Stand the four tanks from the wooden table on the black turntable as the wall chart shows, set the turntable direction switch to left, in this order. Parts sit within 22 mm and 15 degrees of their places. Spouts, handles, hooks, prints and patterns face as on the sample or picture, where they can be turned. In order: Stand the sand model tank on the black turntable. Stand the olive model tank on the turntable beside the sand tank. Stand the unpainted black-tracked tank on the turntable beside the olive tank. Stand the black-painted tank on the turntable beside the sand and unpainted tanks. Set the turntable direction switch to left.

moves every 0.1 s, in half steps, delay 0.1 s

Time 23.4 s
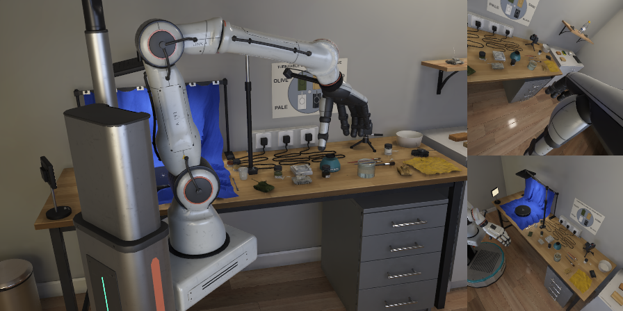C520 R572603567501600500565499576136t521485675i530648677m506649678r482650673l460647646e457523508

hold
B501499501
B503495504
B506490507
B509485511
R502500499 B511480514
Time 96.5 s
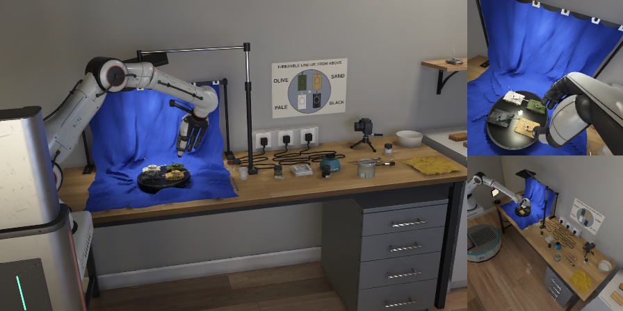C520 R444648681459591496492500600057t521527677i530606678m506606678r482606673l461609655e408557582

R574534508500508527500
R558544504500506525500
R545548502499504523500
R534548500500504521500
R524540496501502516500
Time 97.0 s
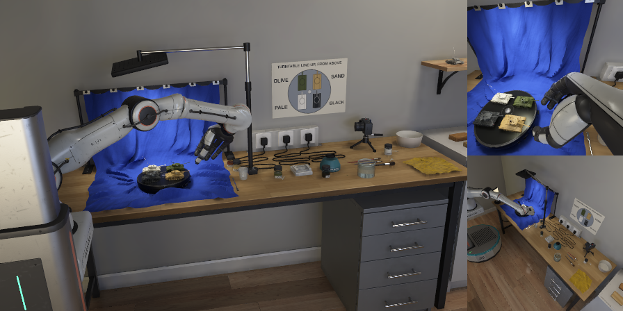C520 R457657682440580497496500600057t521527677i530606678m506606678r482606673l461609655e423583586

R515528495501502510500
R504514499
R498500501
hold
hold
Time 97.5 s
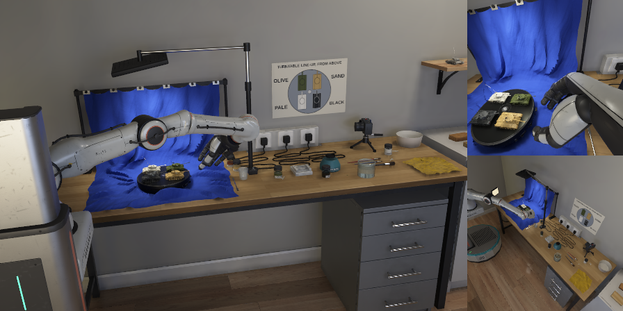C520 R460662682435576498497500600057t521527677i530606678m506606678r482606673l461609655e427599586

Rt503501500i500503500
Rt534518499i501521500m500513503r500504501
Rt566547484i504555490m500546503r498522503l497510498
Rt569575460i507580470m500575492r495564492l491529492
Rt534587441i507571460m501588467r494584472l487545482
Rt491574445i504537473m501553473r495566466l488546474
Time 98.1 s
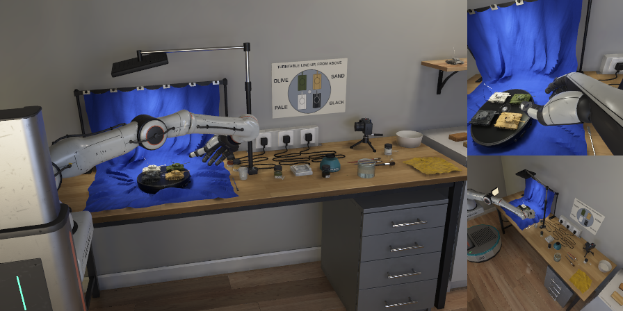C520 R460662682435576498497500600065t589573661i534664668m505655681r480637675l457623653e427599586

Rt480543466i502513486l493528481
Rt487516488i499501499
Rt498495505i492477521m499479514r500495505l500501499
Rt495474517i486430542m499413523r502453527l502480513
Rt481455519i488389535m501367481r507384514l510428518
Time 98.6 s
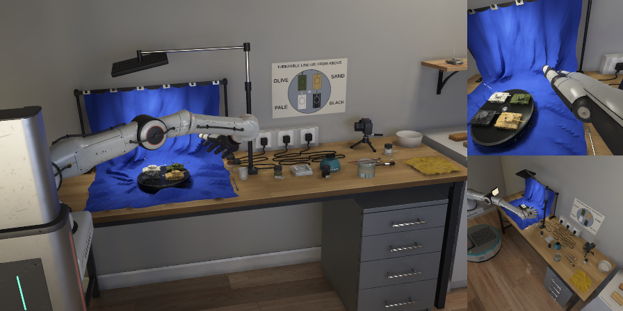C520 R460662682435576498497500600034t583644608i535696646m506702659r475701643l445668628e427599586

Rt463442506i495401514m503390441r510369455l520395480
Rt458444494i501444498m502450438r508416428l519418443
Rt470463490i501482497l516468448
Rt484482493i500496499r501498483l505496477
Ri500495499m501499497r500500492l501499492
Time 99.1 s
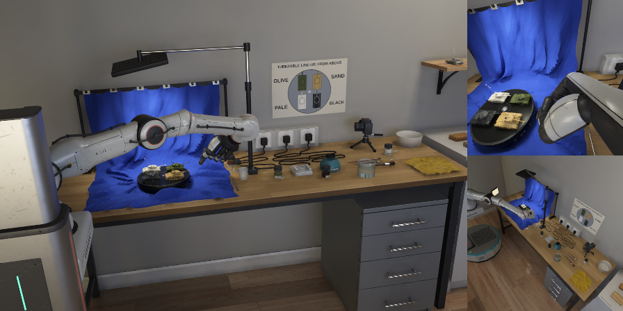C520 R460662682435576498497500600000t534565618i524575679m508562612r486557600l468555591e427599586

R493506498t497498498i500495499m501499497l500500494
R480526498i500497499m500499497
R470546497i501496499m500500496
R463558497m500501497
R463556497500500500500
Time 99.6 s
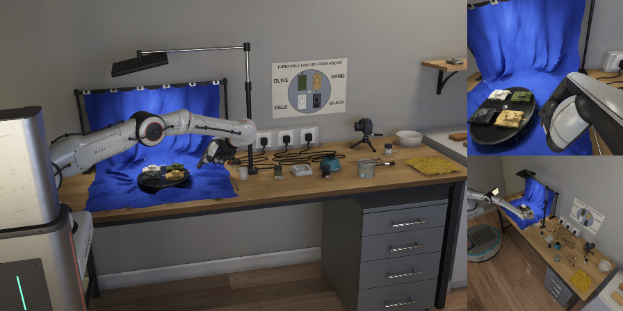C520 R455670682435576498497500600000t530563614i525568677m509561606r486557594l468555585e426594587

R468544500
R477530501500500500500
R485520499
R489516499
R493514498
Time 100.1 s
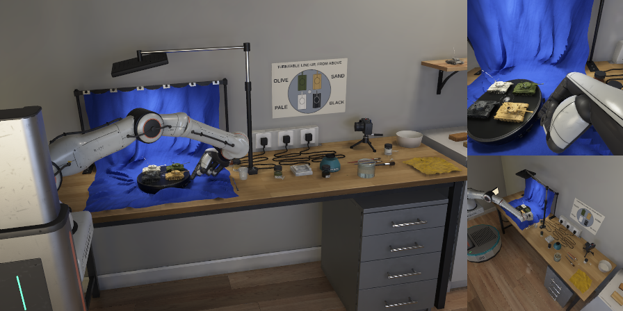C520 R449680682434575498497500600000t530563614i525567677m509562605r486557594l468555585e424594589

R497512497
R498508492i499502501
R496506489
R494504487
R494502487i499503501
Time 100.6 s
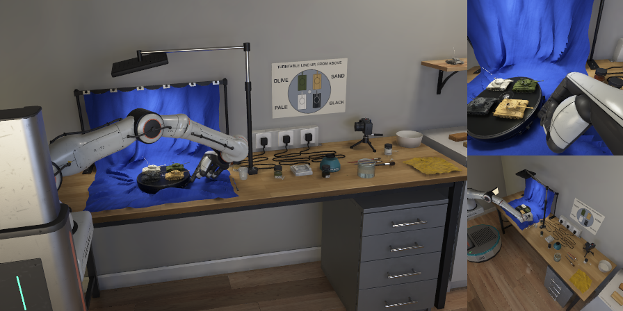C520 R449682681434575498497500600000t530562614i525567676m509562605r486557594l468555585e425593588

R496498487
R498494486
R498490488
R501486489
R505480490i500498499
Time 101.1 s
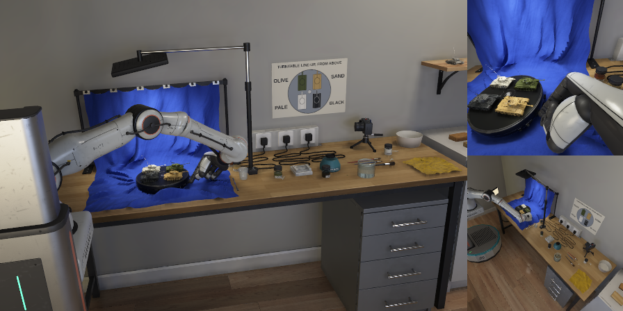C520 R448682678434575498497500600000t530562614i524571678m509562605r486557594l468555585e425590587

R511476488i500497499
R516472491
R515474495
R508486498
hold
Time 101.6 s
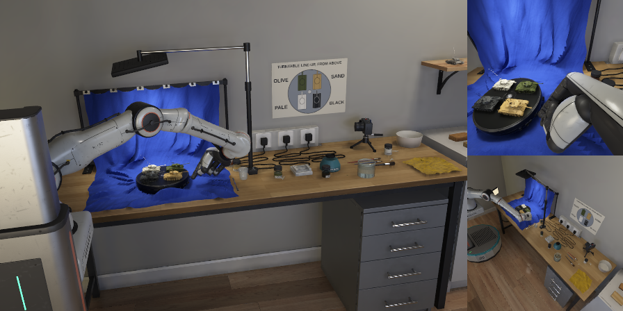C520 R452675677434576498497500600000t530562614i524568677m509562605r486557594l468555585e425588585

hold
hold
R492498502499502492500
R487500506501504485500
R482498510501504479500
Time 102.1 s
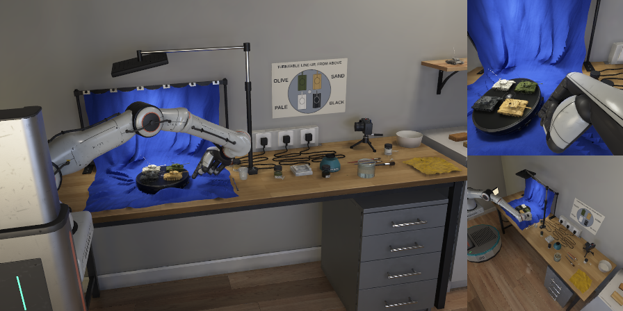C520 R452676677436577498498500600000t530562614i524568677m509562605r486557594l468555585e425586585

R482502510500506475500
R483500512500506475500
R484502509500504479500
R487508504500502487500
R489516504
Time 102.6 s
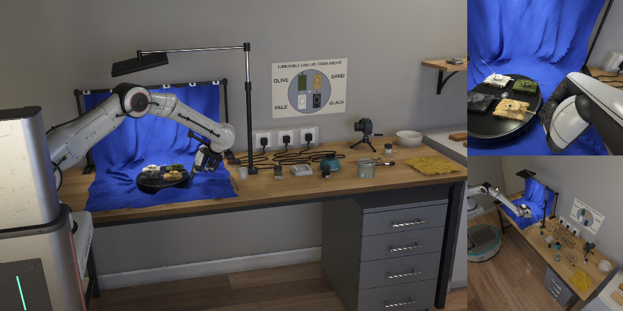C520 R448677680452588501502500600000t530562614i524568677m509562605r486557594l468555585e417571586

R494516500
R497514499
R499510498
R499508498
R499506498i500501500
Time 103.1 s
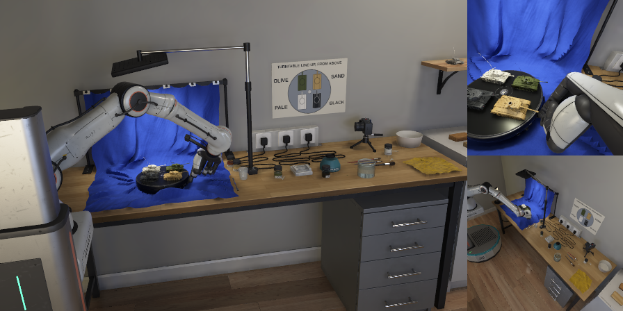C520 R448681681454589501503500600000t530562614i525567677m509562605r486557594l468555585e417572586

hold
R497502497i500499500
Ri500499500
hold
R495498497i500501500
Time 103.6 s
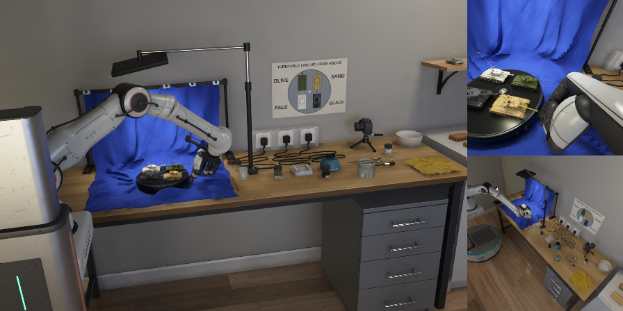C520 R448682681454589501503500600000t530562614i525567677m509562605r486557594l468555585e417573586

R493496498
R495500497i500502501
R496504495
R496504493500502500500i499504501
R495500491i499504501
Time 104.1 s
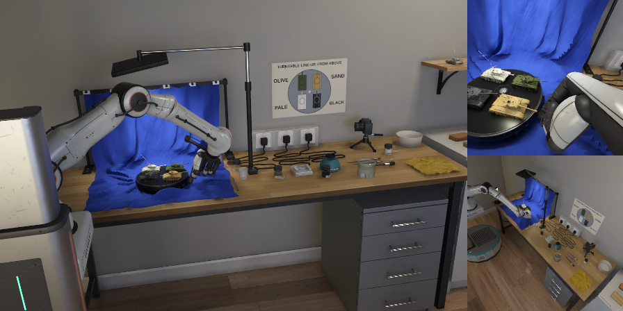C520 R447682680454589501503500600000t530562614i525566676m509562605r486557594l468555585e417572586

R497500490
R497500490i499505502
R497498490
R497496490
hold
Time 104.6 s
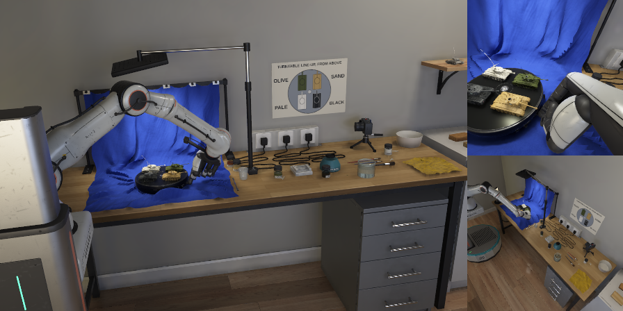C520 R447682678454589502504500600000t530562614i524571678m509562605r486557594l468555585e416570585

Ri500501500
hold
Ri501496499
R499498498i501494498
R508488498499506498500
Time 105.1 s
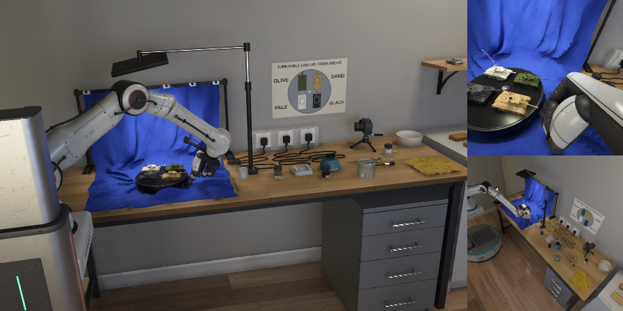C520 R447682678454589502504500600000t530562614i524571678m509562605r486557594l468555585e416570585

R517476494497512499500i500498499
R513468496496520499500i500500501
R503472497490524501500i500502501
R494472500485526500500
R494470500485528500500
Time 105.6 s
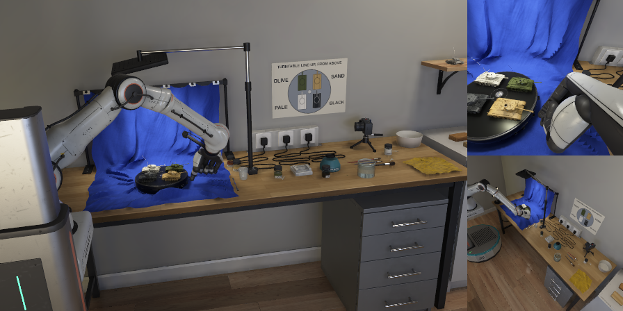C520 R449677677454589504517504598000t530562614i525567676m509562605r486557594l468555585e414564583

R496468499486530502500
R496470499484530503500
R494470500484528503500
R495470497485528505500
R497470497485528507500
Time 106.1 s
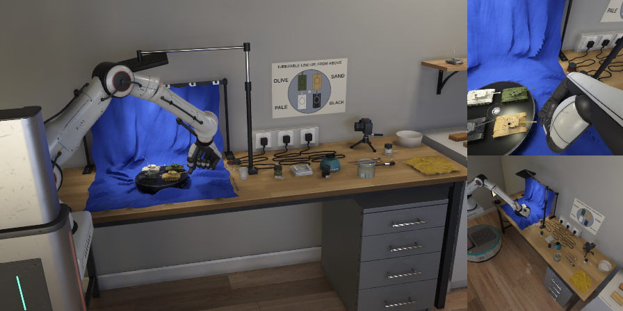C520 R448670678452588505543519588000t530562614i525566676m509562605r486557594l468555585e406554581

R496470499485528507500
R496472499487526506500
R495476497489522506500
R497482497491516505500
R497488499494510502500
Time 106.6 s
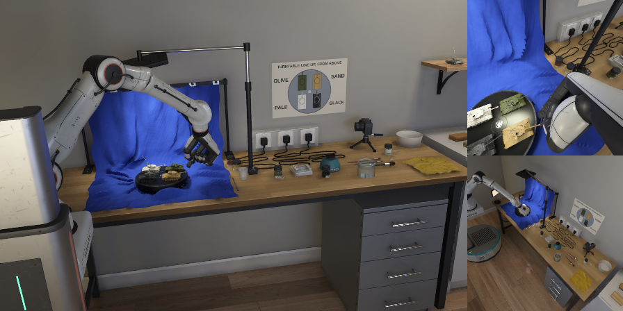C520 R447662678448585508562532571000t530562614i525566676m509562605r486557594l468555585e402549579

R497492499498504501500
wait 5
R497498499
hold
hold
Rt500501503i499506502
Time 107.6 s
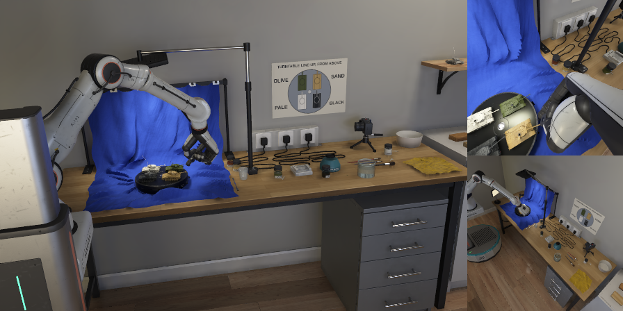C520 R447661678447584508565534568000t530562614i525566676m509562605r486557594l468555585e401548579

Rt499498524i497524506
Rt496475553i496547506
Rt493435556i498561501l501500500
Rt494431533i499554495
Rt497453507l501501500
